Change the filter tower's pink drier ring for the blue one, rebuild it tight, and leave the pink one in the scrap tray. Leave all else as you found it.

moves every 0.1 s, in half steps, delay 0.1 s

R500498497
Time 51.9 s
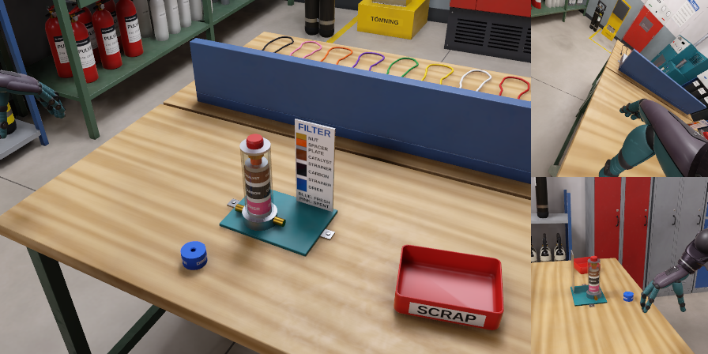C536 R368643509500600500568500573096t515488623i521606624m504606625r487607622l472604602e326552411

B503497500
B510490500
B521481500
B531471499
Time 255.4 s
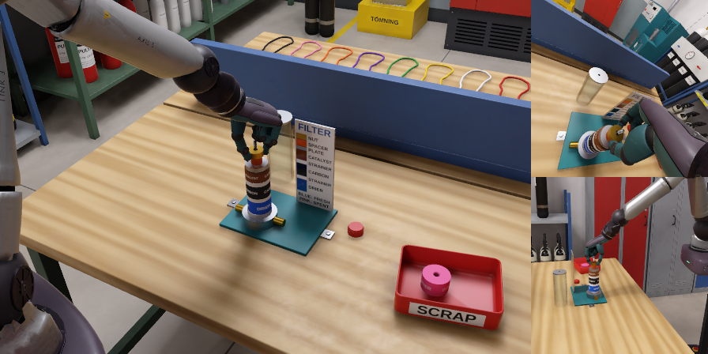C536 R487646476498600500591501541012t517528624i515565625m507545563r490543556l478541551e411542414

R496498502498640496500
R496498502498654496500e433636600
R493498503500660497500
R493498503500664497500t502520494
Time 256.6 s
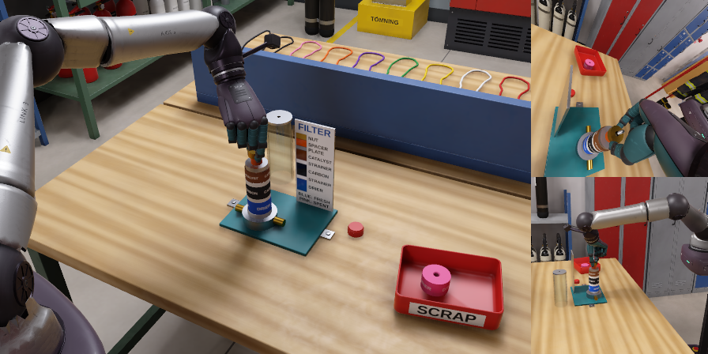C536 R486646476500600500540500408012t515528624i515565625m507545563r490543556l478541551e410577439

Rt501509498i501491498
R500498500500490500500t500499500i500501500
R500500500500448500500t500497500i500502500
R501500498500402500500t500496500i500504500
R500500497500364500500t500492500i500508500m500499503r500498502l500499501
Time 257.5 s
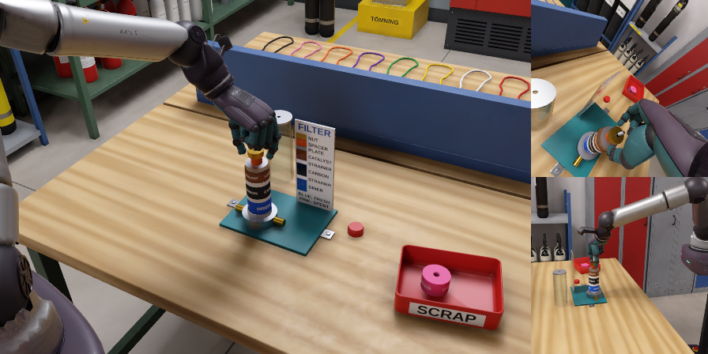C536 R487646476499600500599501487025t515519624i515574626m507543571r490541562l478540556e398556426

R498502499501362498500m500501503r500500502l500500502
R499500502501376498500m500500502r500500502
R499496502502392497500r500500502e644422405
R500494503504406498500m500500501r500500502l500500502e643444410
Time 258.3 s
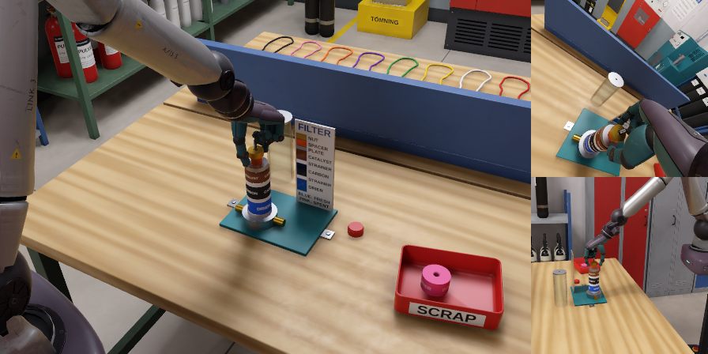C536 R486647476500600498553501585025t515519624i515575626m506543574r490540566l479540559e438535399

R502492504503416500500e635520421
R501492506503408502500e632536429
R499494504503386502500e642560436
R499494504503364502500
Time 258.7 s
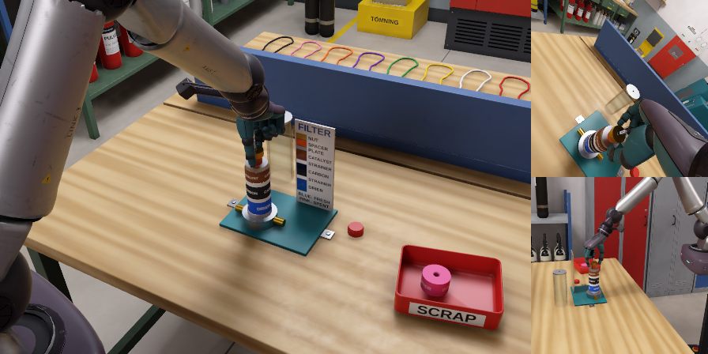C536 R486647477501600498507502600025t515519624i515575626m506543574r490540566l479540559e458539388

R500494503503346502500
R502494501503338502500
R501496498500336503500
R500500497500336503500
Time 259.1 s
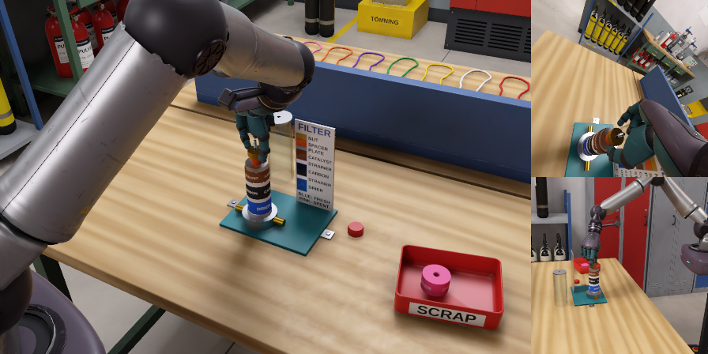C536 R486646478502600500431501572025t515519624i515575626m506543574r490540566l479540559e477555387

R498502496499336502500
R499502494498350503500t500508500i500491500
R498500496496396502500t500512500i500487500
R498500496496444502500t500511500i501486500
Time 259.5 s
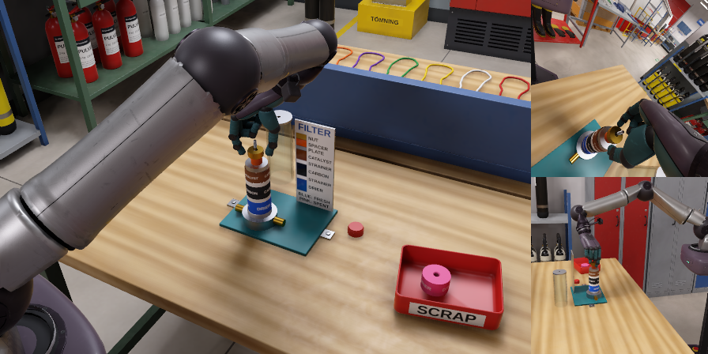C536 R486646477501600501400501501016t515525624i515567626m506543574r490540566l479540559e480572402

R498500496497480500500t500502500i501493499
R498500496497510500500t500504499i501492498
R500502497500558500500t501513496i502486495m500500497r500501498l500500498
R501500498500606500500t502521494i503480493r500500497
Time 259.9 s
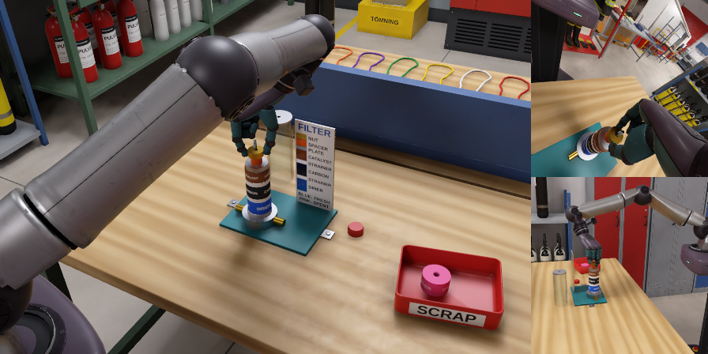C536 R486646477501600500400501500013t514526625i515564626m506544574r490540565l479540559e480572403

R502500497500640500500t503521494m500500497r500500497l500500497
R502498497502658501500t504521494i503479493m500500497r500500497
R501500496502664501500t505521494m500500497r500500497l501501498e447378412
R502500494502666501500m500500497r500500497l501501498
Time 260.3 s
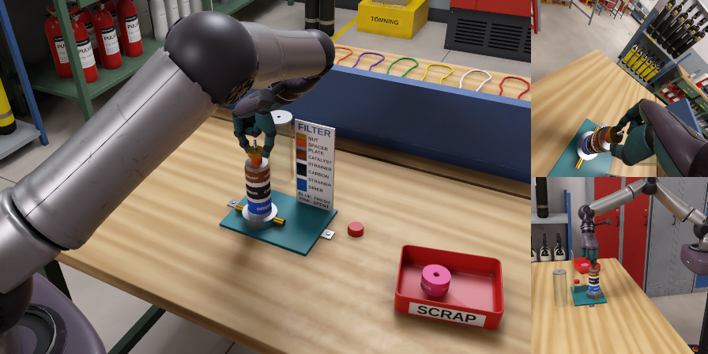C536 R487646478501600500428501569012t513526624i515563626m507544569r490540561l479540556e478557388

R500500493502668501500i503481493m500500497r500500497l500501498
R499500492502660501500
R497500493503640500500m500500497r500501497l500500498
R497500493503616500500
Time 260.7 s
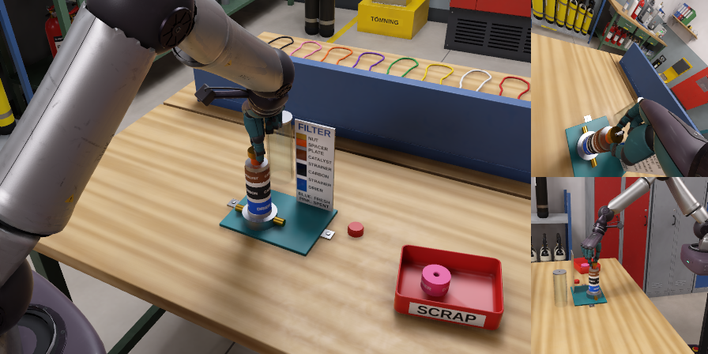C536 R487646477500600499503501600012t512527624i515563626m507544566r490540558l479541553e460540387

R496500495503598500500t507522494m500500497l500501498e361458566
R496500495501590498500t507521494m500501498r499501499e357474576
R495500497501586498500
R494500498501584498500e344504587
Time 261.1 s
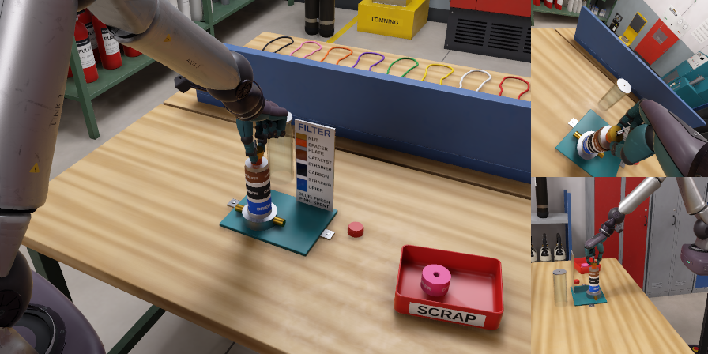C536 R487646476500600499551501586012t514528624i515564626m507545563r490542556l478542551e440535398

R494500498501582498500i504478492m500500499r500502499
R494500498500584500500e348536584
R496500499500596500500e342558590
R494498501500608497500
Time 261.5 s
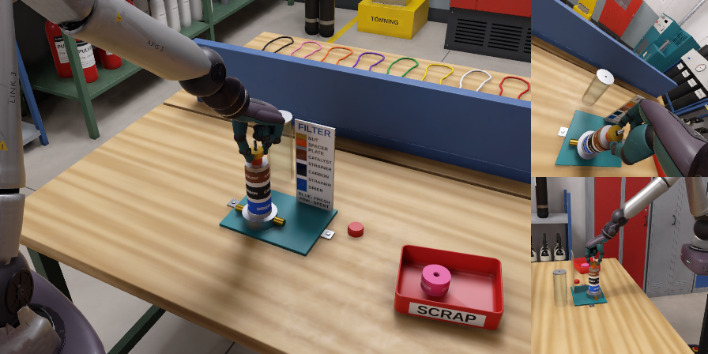C536 R487646476498600500583501556012t515528624i515564626m507545562r490543556l478542551e417539411

R494498501500624497500
R493498503501640496500
R493498503501652496500
R494498505501660496500
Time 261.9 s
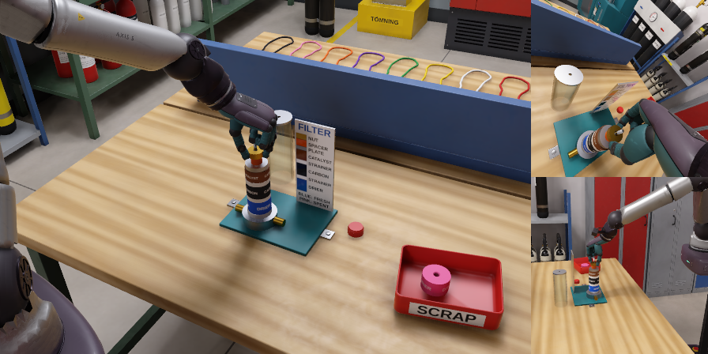C536 R487646475499600500599501490012t515528624i516564626m507545562r490543556l478542551e397556426

R494498505500664497500
R494500505500666497500
R495500504498640499500
R498498503498592499500
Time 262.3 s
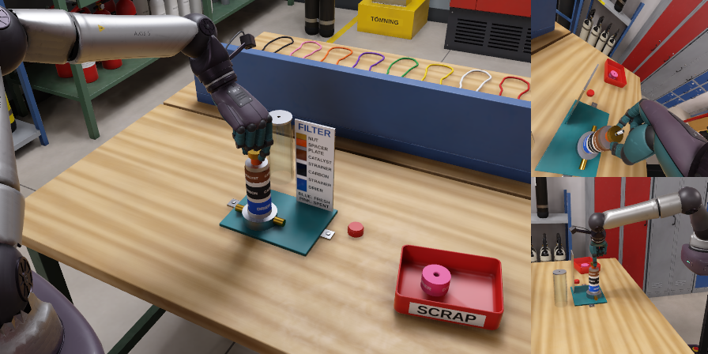C536 R486646476500600501558500418012t512528624i516564626m507545562r490543556l478542551e404574438

R499498502t508520494
hold
hold
hold
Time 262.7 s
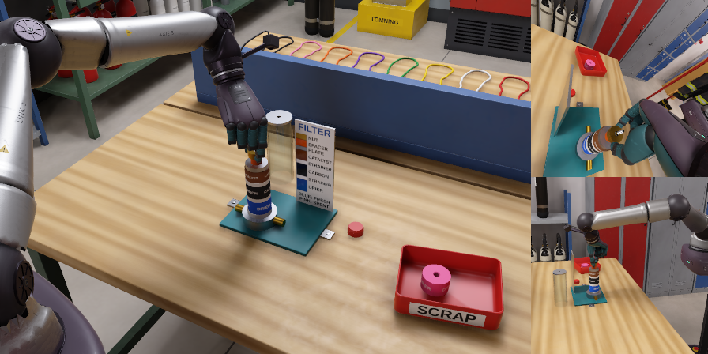C536 R486646476501600500541500409012t512528624i516564626m507545562r490543556l478542551e409578440

Rt510520494
Rt505510498i501489497
R500498500500500500500t499500500i500499500
R502500501502476501500t500498500i500502500
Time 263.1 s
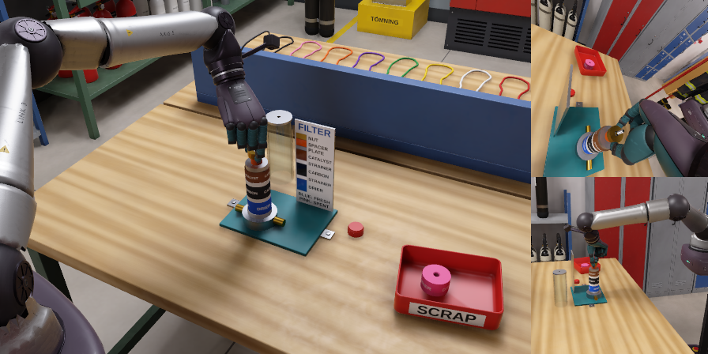C536 R486646476501600500541500409013t512527624i516565626m507545562r490543556l478542551e410578440

R502500501502436501500t500496500i500504500
R501500498500398500500t502491500i500509499m500499503r500499502l500499501
R501498498500372500500t503492500i500509499m500499507r500496503l500500503
R501498496498362499500t502496500i499506499m500499509r500499505l500499504
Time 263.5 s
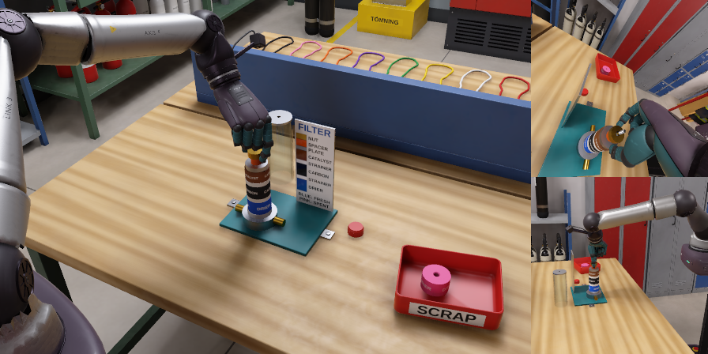C536 R486646476499600501575501433024t513519624i516574625m507544566r490542557l478541552e401570435

R502498497498358499500i499501500r500499503
R501500498500356497500t501501500m499500505r500501505l501497504
R501502498501356498500r500499505l501498503
R501502498501364498500i500499500r500499505l501499503
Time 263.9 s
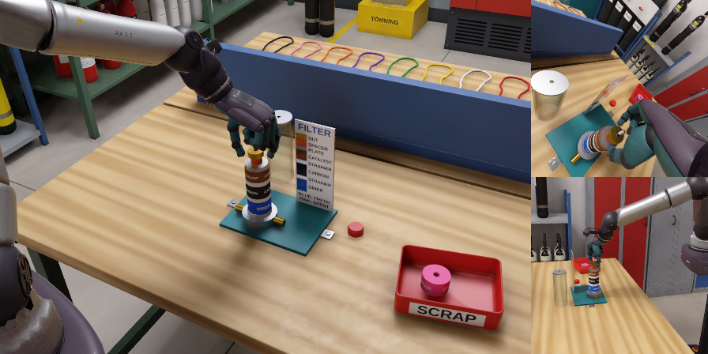C536 R487646476499600499600501503025t515519624i515575625m506543573r490541563l479539557e399553424

R500500500501376498500r500500502
R499498502503388500500r500500501l500500502e648414403
R499494502504398498500l500500501
R500492503504408498500e658454403
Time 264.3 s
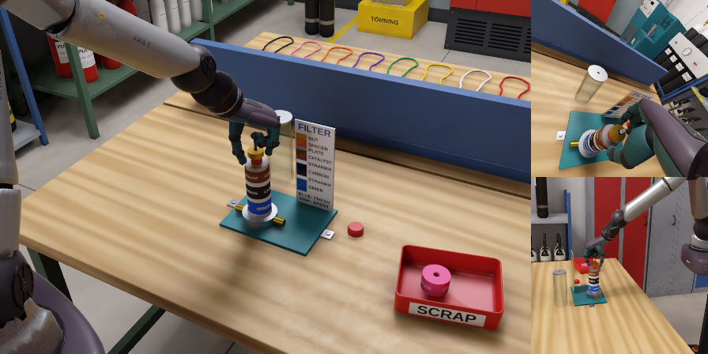C536 R486648476499600498579502562025t515519624i515575625m506543574r490540566l479539560e420538409

R503490502504414498500e655472404
R503490502503422500500t500506500i500494500e644490413
R503492502503444500500t500512500i500488500
Rt500511500i500488500
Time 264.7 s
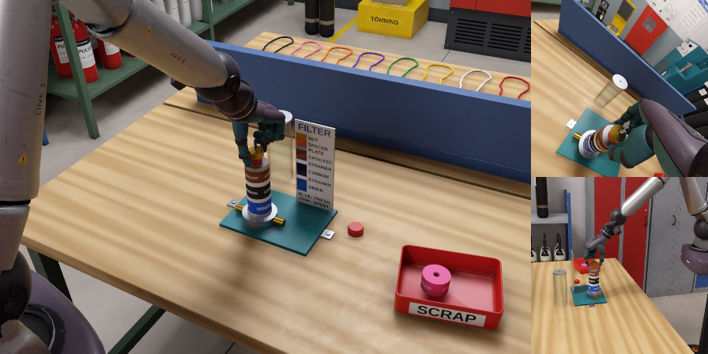C536 R487647476500600499547501588017t515525624i515569626m506543574r490540566l479539560e441535397

Rt500510500i501489500
Rt500504498i501495498
R500498500502498501500t501513495i502487495m500500497r500500497l500500498
Rt502521492i504479491l501500497
